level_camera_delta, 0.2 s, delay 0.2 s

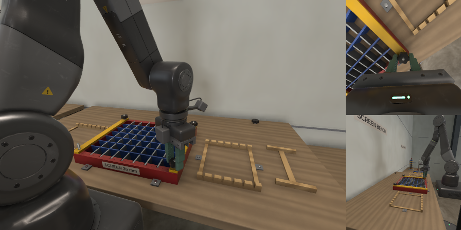R -2 281 374, 0 100 0, 60 0 -80, 31. Base. Camera 345, -1 36 93, 100 2 0

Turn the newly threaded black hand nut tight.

R501499501500611500469 B500500500
